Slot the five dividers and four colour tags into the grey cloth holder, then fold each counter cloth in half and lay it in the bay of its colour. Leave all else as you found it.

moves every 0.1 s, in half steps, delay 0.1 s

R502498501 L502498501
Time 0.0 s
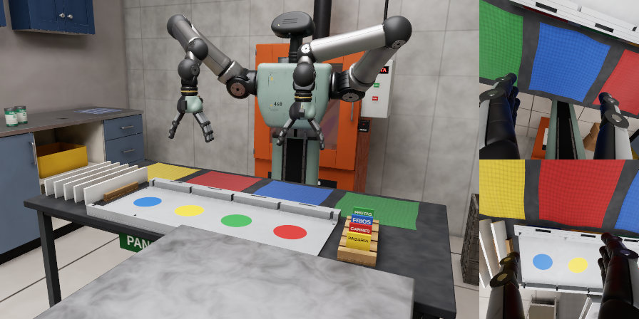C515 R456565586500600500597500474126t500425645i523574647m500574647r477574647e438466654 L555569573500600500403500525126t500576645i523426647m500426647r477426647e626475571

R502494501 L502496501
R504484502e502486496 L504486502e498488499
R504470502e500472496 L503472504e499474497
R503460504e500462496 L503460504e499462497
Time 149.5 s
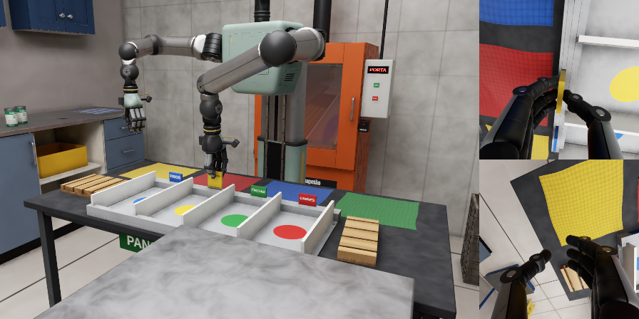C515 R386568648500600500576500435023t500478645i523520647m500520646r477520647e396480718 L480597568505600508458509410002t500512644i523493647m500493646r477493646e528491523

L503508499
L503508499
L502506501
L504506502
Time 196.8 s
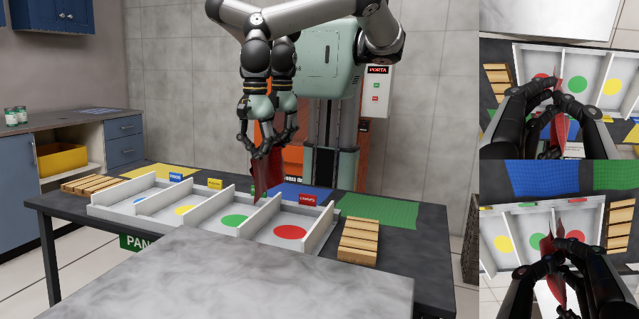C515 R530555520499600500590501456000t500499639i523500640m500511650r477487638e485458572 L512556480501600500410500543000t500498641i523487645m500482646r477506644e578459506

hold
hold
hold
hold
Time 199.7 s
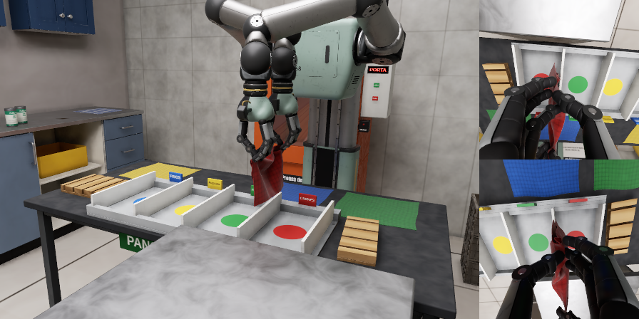C515 R530558520499600500590501456000t500499639i523515646m500511650r477516646e485459571 L512558480501600500410500543000t500498641i523487645m500482646r477506644e578460506

R505528503 L505518504
R505530504 L505520504
R505530504 L504520506
R505528504 L505520507
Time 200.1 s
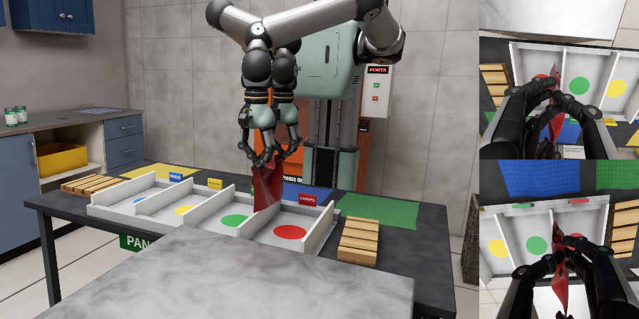C515 R531565521499600500590501456000t500499639i523515646m500511650r477516646e486464570 L513563481501600500410500543000t500498641i523487645m500482646r477506644e579462505

R505528504 L506520505
R505528504 L505520504
R505528504 L505518504
R505528504 L505518504
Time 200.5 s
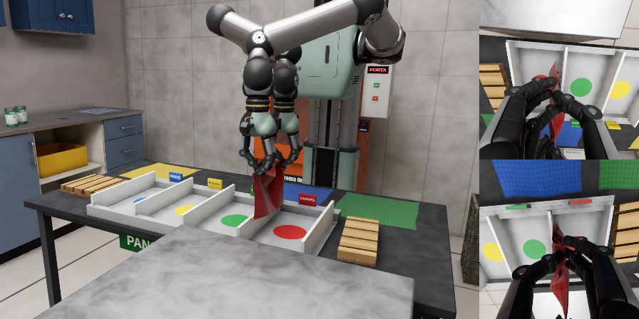C515 R532571521499600500590501457000t500499639i523515646m500511650r477516646e486468568 L513567481501600500410500543000t500498641i523487645m500482646r477506644e579465504

R505526504 L505518504
R503520504 L503514504
R503514504 L503506504
L500500504
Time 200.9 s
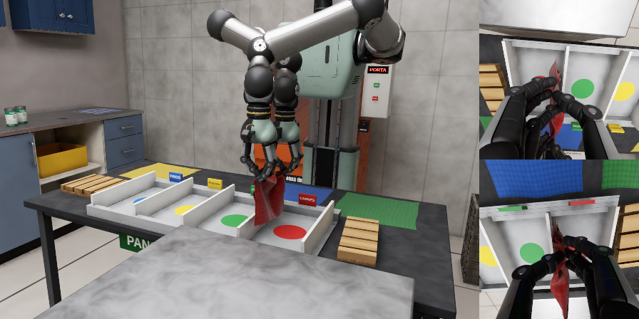C515 R533577521499600500590501456000t500499639i523515646m500511650r477516646e487472567 L514572481501600500410500543000t500498641i523487645m500482646r477506644e579467503

hold
hold
L501498503
R499500502
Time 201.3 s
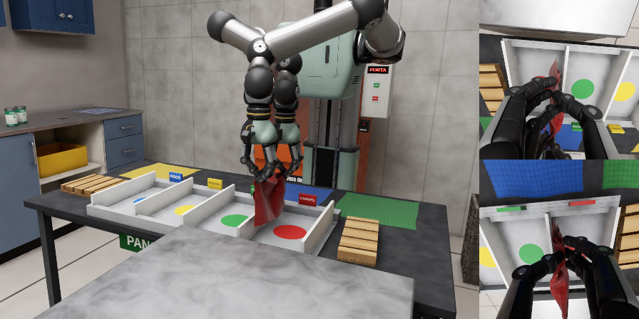C515 R533578521499600500590501457000t500499639i523515646m500511650r477516646e487473567 L514572482501600500410500543000t500498641i523487645m500482646r477506644e579467503

Re503496499
hold
hold
hold
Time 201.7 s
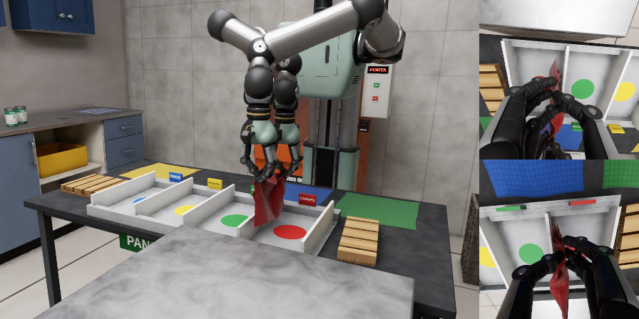C515 R533578521499600500590501457000t500499639i523515646m500511650r477516646e487472567 L514572482501600500410500543000t500498641i523487645m500482646r477506644e579467503

hold
hold
R504506500 L499506502
R510514498 L497514501
R512518499 L498518499497500501500
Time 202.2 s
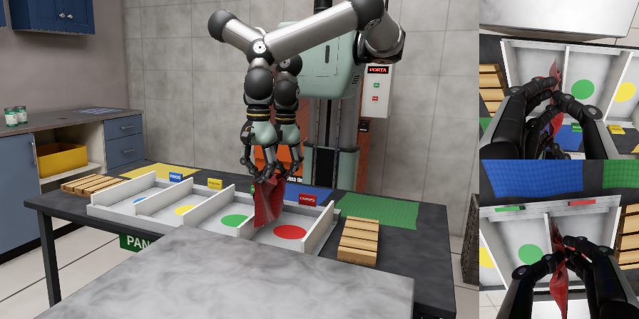C515 R534579521499600500590501457000t500499639i523515646m500511650r477516646e488472567 L514573482501600500410500543000t500498641i523487645m500482646r477506644e579468503

R510518498 L498516499
R512516497 L498516499
R512518497 L498516499
R512520497 L500516500
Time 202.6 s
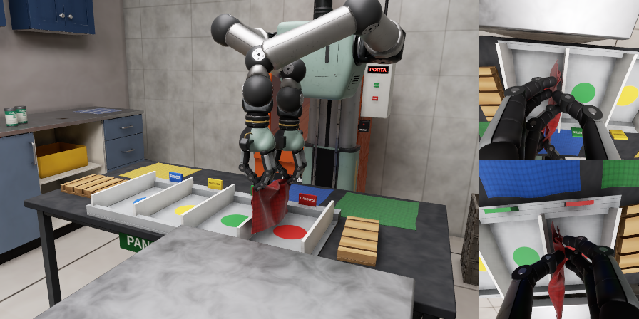C515 R536583520499600500590501457000t500499639i523515646m500511650r477516646e490476565 L513577481500600499410501543000t500498641i523487645m500482646r477506644e577470503

R512518497 L500516500
R504516500 L497516501e490528502
R498516504 L496514503e494532499
R495516506 L498514504
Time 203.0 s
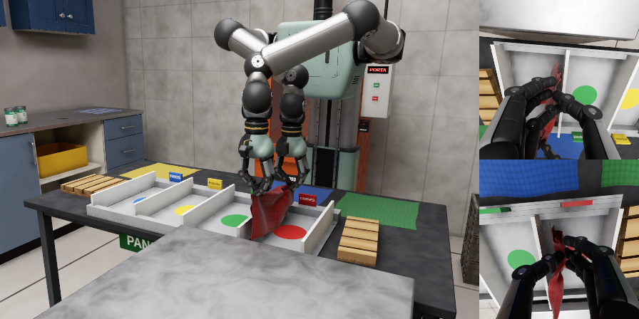C515 R538588519499600500590501457000t500499639i523515646m500511650r477516646e493479564 L513581480500600499410501543000t500498641i523487645m500482646r477506644e576474503

R493514505 L497514501
R492514507 L499514502
R492512507 L498512504
R492512507 L498512504
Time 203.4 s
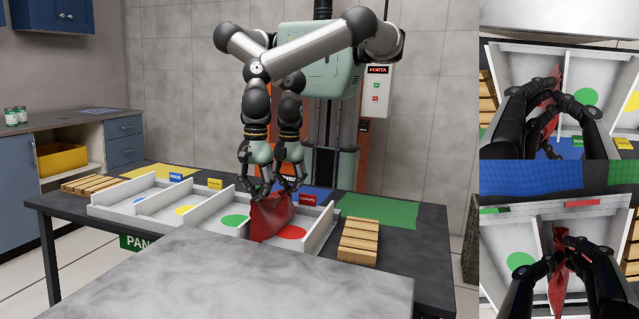C515 R536591520499600500590501457000t500499639i523515646m500511650r477516646e492481564 L512585480500600499410501543000t500498641i523487645m500482646r477506644e576478503

R493510505 L500510504
R496506505 L501506503
hold
hold
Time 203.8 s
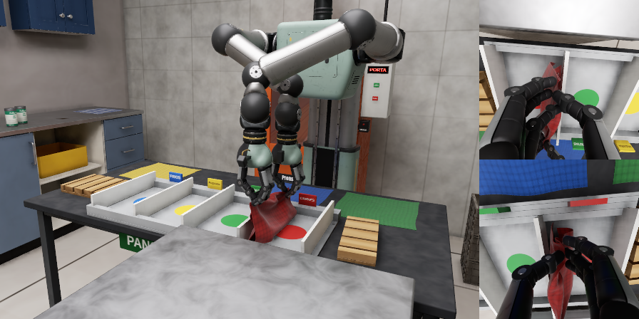C515 R535593520499600500590501457000t500499639i523515646m500511650r477516646e491483564 L512587480500600499410501543000t500498641i523487645m500482646r477506644e575480504

hold
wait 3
R506500501498498499500 L507500499499500497500
R509500500 L513500495498500495500
R512502499499500497500 L518502495496500494500
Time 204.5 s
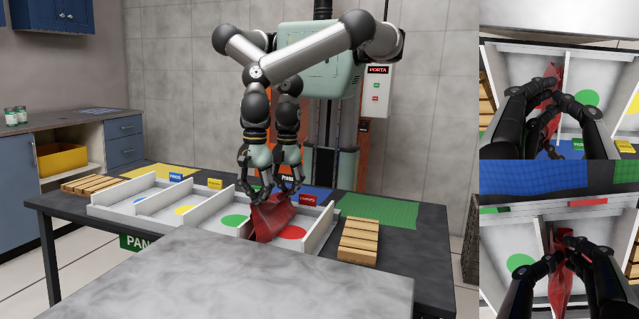C515 R535594520499600500590500457000t500499639i523515646m500511650r477516646e491483564 L513587480501600499410501543000t500498641i523487645m500482646r477506644e575480504

R512502497498500495500 L519502493496500494500
R515504496 L521506493496500494500
R515506496497500496500 L524508492495500491500e493518501
R516508494495500496500 L527510491495500491500e491524505
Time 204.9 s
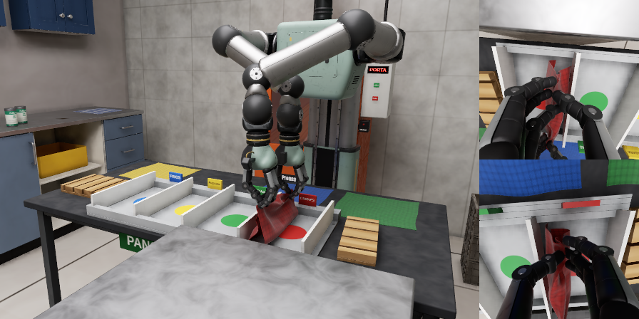C515 R539595519502600499590498457000t500499639i523515646m500511650r477516646e492485564 L517588477507600496410508543000t500498641i523487645m500482646r477506644e574481504

R514508494496502494500 L525510490495500491500e490516506
R515510496498502495500 L525514490494500490500e487514509
R515512496498500495500 L527518491494500488500
R515506492496500494500 L523512489494500488500
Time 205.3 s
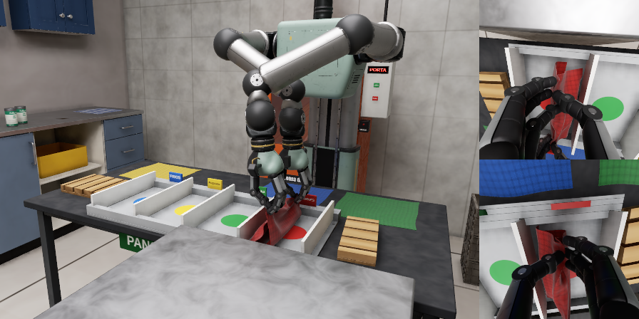C515 R542597518506600497590494457000t500499639i523515646m500511650r477516646e492487564 L523591475513599493411515543000t500498641i523487645m500482646r477506644e574483504

R516512494496500494500 L524520492494500488500
R515514496495500496500e506512496 L524522492494500490500
R515514496495500496500e509508495 L524524492494500490500
R514514498498500495500e505514498 L522524491494500488500
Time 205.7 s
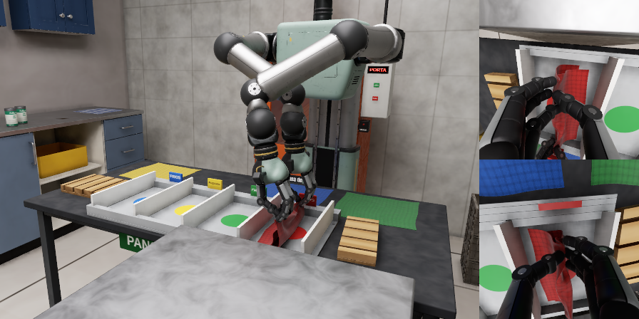C515 R545600516510599495590489457000t500499639i523515646m500511650r477516646e493490563 L528595472521597490412523542000t500498641i523487645m500482646r477506644e571486506

R512516497498500495500 L519524493494500490500
R511516496496500494500 L517526497494500490500
R511514496 L516524494494500490500
R509514500 L512524497e489544514
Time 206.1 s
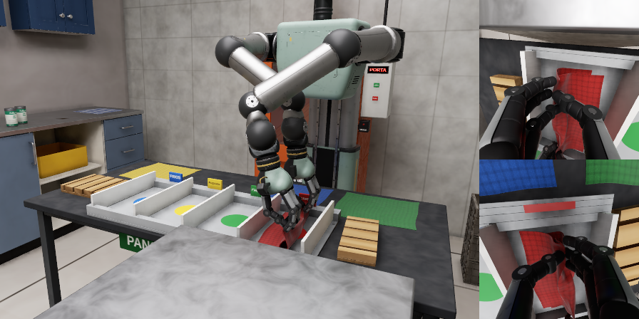C515 R548603514514599493589485457000t500499639i523515646m500511650r477516646e493493563 L532601470529595486415532541000t500498641i523487645m500482646r477506644e567492509

R510512498498500499500 L513524495
R510512498 L514522498
R507512499 L512520499
R504512502 L507518499
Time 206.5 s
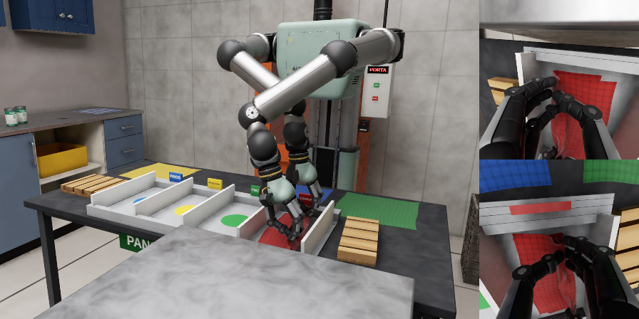C515 R550607513514599492589484458000t500499639i523515646m500511650r477516646e495495563 L535607469531594484416535541000t500498641i523487645m500482646r477506644e567498510

R504510502 L506516501
hold
hold
hold
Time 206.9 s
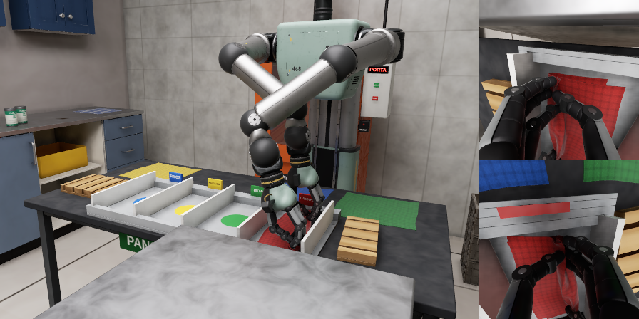C515 R551609513515599492589484458000t500499639i523515646m500511650r477516646e496497563 L536611468531594484416535541000t500498641i523487645m500482646r477506644e567501511

L501498503
hold
hold
R499502502 L503498504
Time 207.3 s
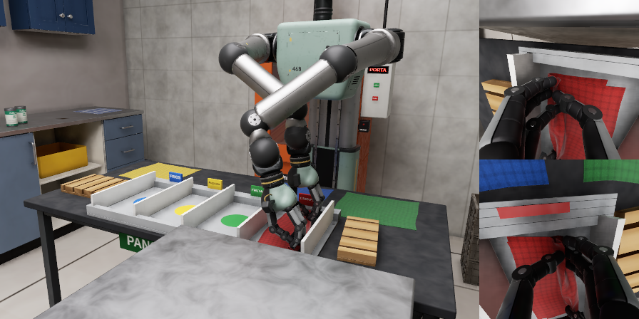C515 R551609513515599492589484458000t500499639i523515646m500511650r477516646e496497563 L536611468531594484415535541000t500498641i523487645m500482646r477506644e567501511

R499506502 L503500504
R501508503 L504500502
R501508503 L504500502
R501506503 L504500502
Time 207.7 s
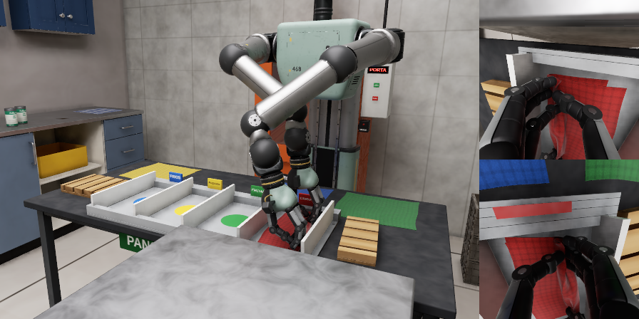C515 R551610513515599492589484458000t500499639i523515646m500511650r477516646e497498563 L536611468531594484415535541000t500498641i523487645m500482646r477506644e567501511

R499506502 L503500504
L503500504
hold
hold
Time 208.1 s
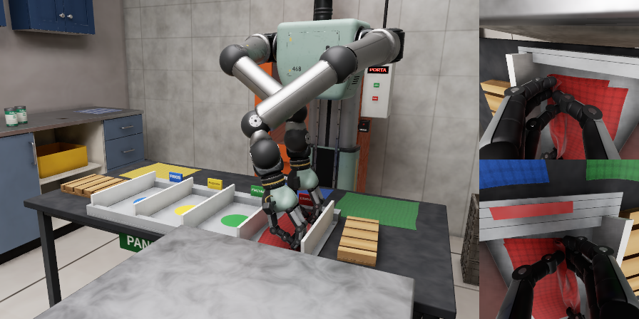C515 R551611513515599492589483458000t500500639i523515646m500511650r477516646e497499563 L536611468531594484415535541000t500498641i523487645m500482646r477506644e567502511

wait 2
Ri500513501m500508499r500512500
hold
Ri500513500m500508499r500513500
Ri500511500m500508498r500510500
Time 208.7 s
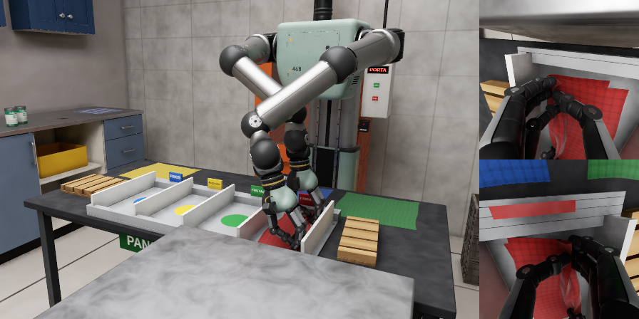C515 R551612513515599492589483458000t500511632i523525647m500520650r477526647e497499563 L536612468531594484416535541000t500498641i523487645m500482646r477506644e567502511

Rm500508498
Rm500508498
Rm500509498
hold
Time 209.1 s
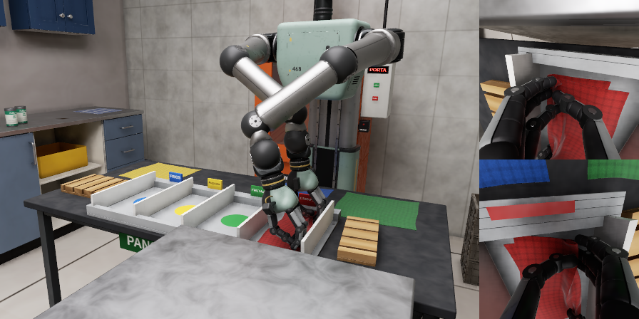C515 R551612513515599492589484458000t500517627i523534647m500529648r477534647e497499563 L536612468531594484415535541000t500498641i523487645m500482646r477506644e567502511

Rm500504499
R501498503
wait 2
Rt500496499
Rt500482509
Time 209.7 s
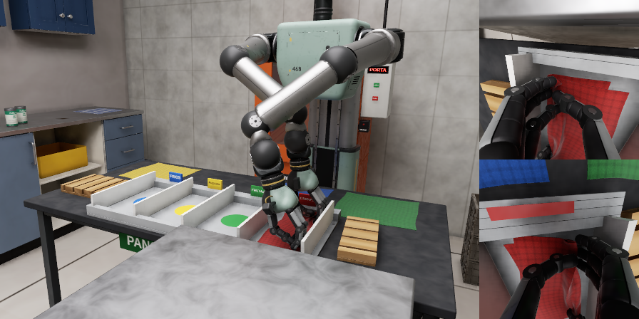C515 R551612513515599492589484458000t500517627i523534647m500535646r477534647e497499563 L536612468531594484415535541000t500498641i523487645m500482646r477506644e567502511

Rt500482510
Rt500481510
Rt500486506
Rt500490504
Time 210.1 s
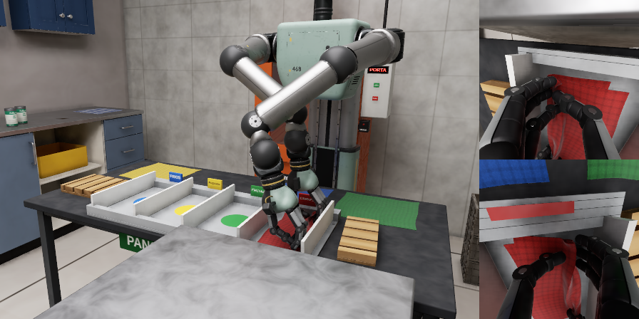C515 R551612513515599492589484458018t500499637i523534647m500535646r477534647e497499563 L536612468531594484415535541000t500498641i523487645m500482646r477506644e567502511

Rt500492504
Rt500492505
hold
hold
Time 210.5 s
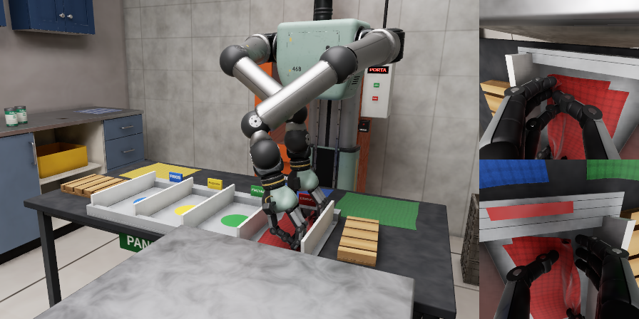C515 R551611513515599492589483458026t500490642i523534647m500535646r477534647e497499563 L536612468531594484415535541000t500498641i523487645m500482646r477506644e567502511

hold
hold
L501494503t500498498r500498500
L501492503t500507501i500498501m500504499r500489502
L501490503t500518503i500496501m500501500r500482502
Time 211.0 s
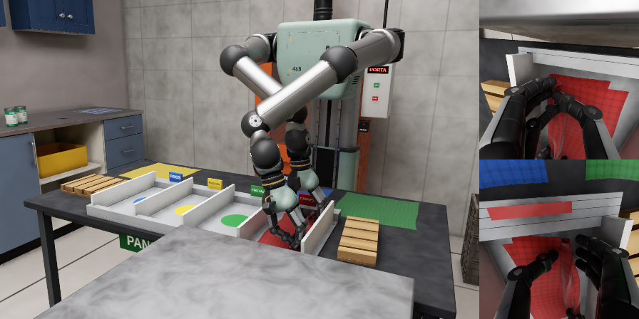C515 R551611513515599492589483458027t500490643i523534647m500535646r477534647e497499563 L536611468531594484415535541000t500499641i523487645m500482646r477503644e567501511

L503490504t500520504i500495502m500500501r500481502
R498500504 L503490504t500516503r500485502
R498496504 L501492503
R498492504 L501490503
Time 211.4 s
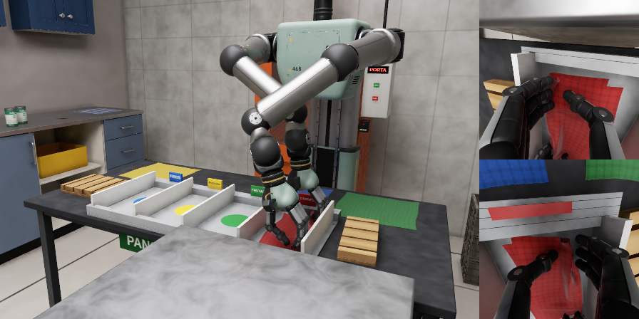C515 R551611513515599492589484458028t500488644i523534647m500535646r477534647e497499563 L536610468531594484415535541018t500518645i523482647m500482647r477484647e567500510

R498490504 L503490504
hold
Rt500499500 Lr500499500
hold
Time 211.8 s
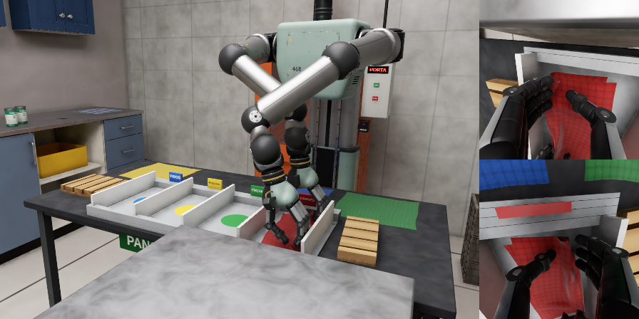C515 R551610513515599492589484458031t500486645i523534647m500535646r477534647e496498563 L536609468531594484415535541020t500520645i523482647m500482647r477483647e568499510

hold
R499492502 L500488504
R498482504 L498474504
R496468505 L496458505
R496458505 L494444508
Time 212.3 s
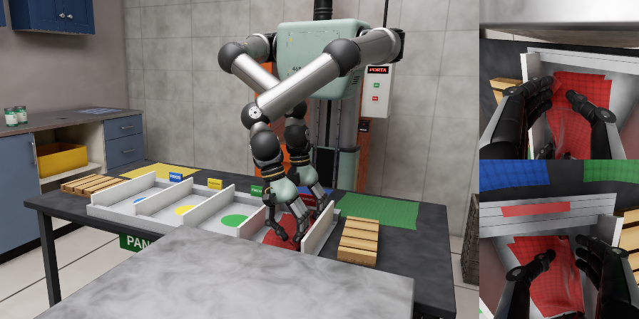C515 R551607513514599492589484458031t500485645i523534647m500535646r477534647e496497563 L536605468531594484415535541020t500520645i523482647m500482647r477482647e568497509

R494446504e486462502 L493432510e503466493
R492442507e484456506 L491432514502500501500
R491440514502502501500 L483442530505504504500
R489444523 L476454546505506507500
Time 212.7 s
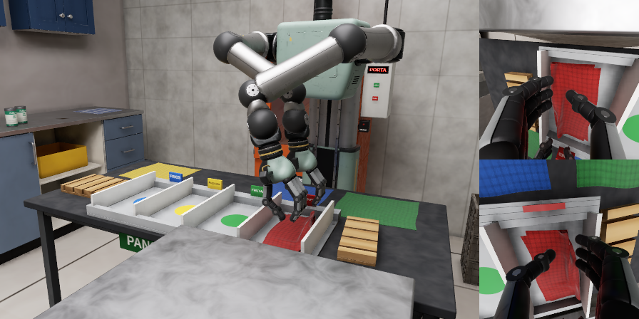C515 R549596514514599492589484457031t500485645i523534647m500535646r477534647e492489564 L533592470530594485415533541020t500520645i523482647m500482647r477482647e570488506

R484456537503506504500 L469470559506508510500
R479470548504508506500 L469486565508508511500
R480480555505510507500 L468494567510508511500
R480486559505510507500e479482512 L466496566509508513500
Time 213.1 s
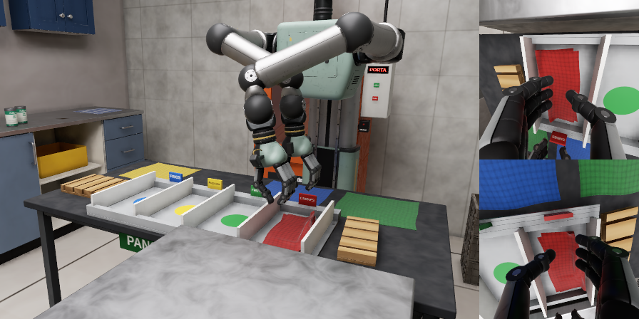C515 R545587524510599494587488452031t500485645i523534647m500535646r477534647e485482567 L525586484520597489416523549020t500520645i523482647m500482647r477482647e574481504

R480492559505510507500 L467496564509508513500
R480492559505510507500 L468496567509510513500
R480492559505510507500 L468496567509510513500
R480490559505510507500 L466494566509508513500
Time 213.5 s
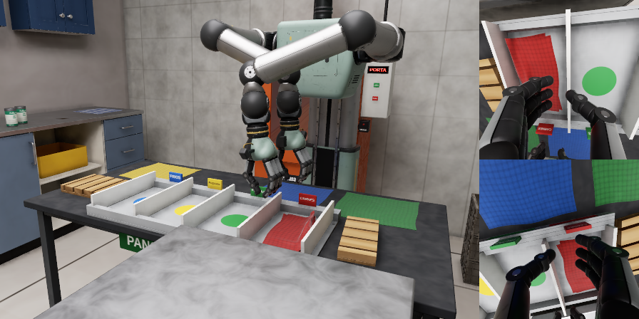C515 R540586535505600496584494445031t500485645i523534647m500535646r477534647e481479569 L518586496511599493418513555020t500520645i523482647m500482647r477482647e575480503

R484492552505510507500 L471496559508508511500
R488494543505508507500 L474496554508508511500
R491494531 L481496540507506508500
R495496520501504503500 L488496525504504506500
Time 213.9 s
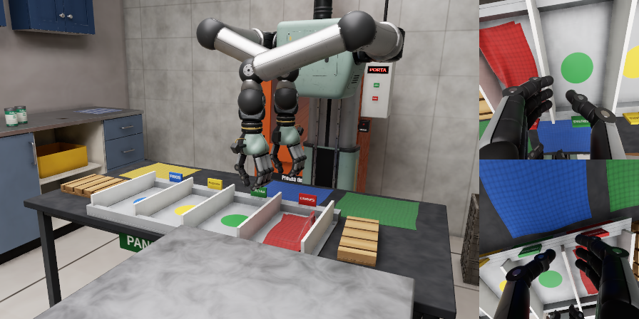C515 R537584546500600499580500440031t500485645i523534647m500535646r477534647e478478571 L511585509502600499420503560020t500520645i523482647m500482647r477482647e575481503

R497498510 L495498515
R500500504502500501500
hold
R501498503
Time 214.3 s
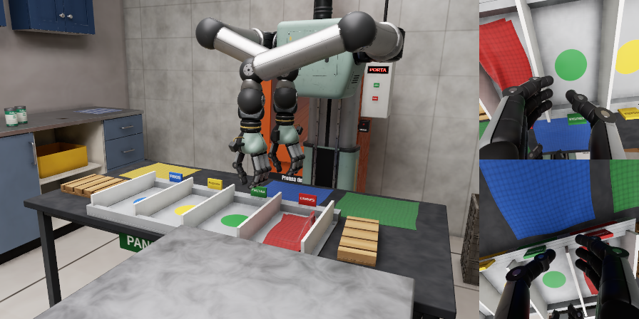C515 R536584547499600500579501439031t500485645i523534647m500535646r477534647e477478572 L510585511500600500421501561020t500520645i523482647m500482647r477482647e575481503

hold
hold
Lt500503501i500495501m500497501r500495501
Lt500516505i500479505m500484504r500483504
Lt500533505i500446499m500464504r500452502
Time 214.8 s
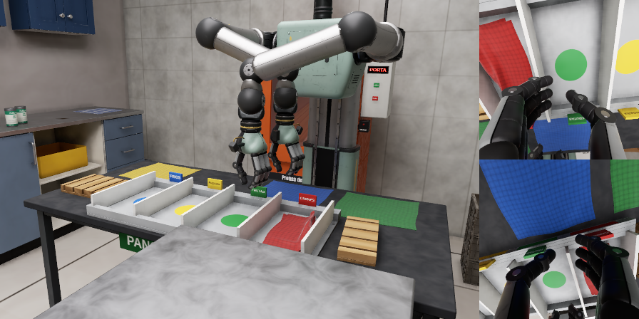C515 R536584547499600500579501439031t500485645i523534647m500535646r477534647e478478572 L510585511500600500421501561023t500521646i523479648m500480648r477479647e575481503

Lt500547500i500436490m500453499r500434490
Lt500542495i500445482m500460495r500443484
Lt500529494i500465482
Li500483489m500490497r500486491
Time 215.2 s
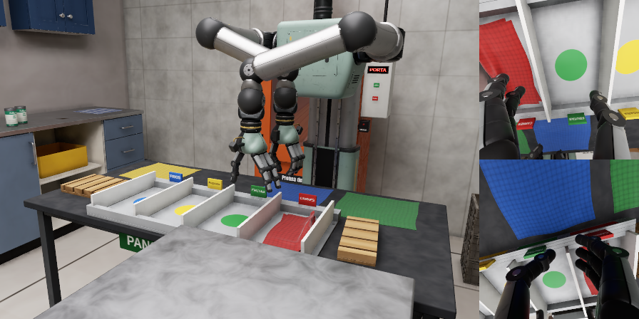C515 R536584547499600500579501439031t500485645i523534647m500535646r477534647e478478572 L510585511500600500421501561117t500566648i523411639m500432648r477412640e575481503

Li500491493r500490492
Lt500502499r500491493
Rt500497501i500504500m500502501r500504501
Rt500482505i500516501m500511502r500516502
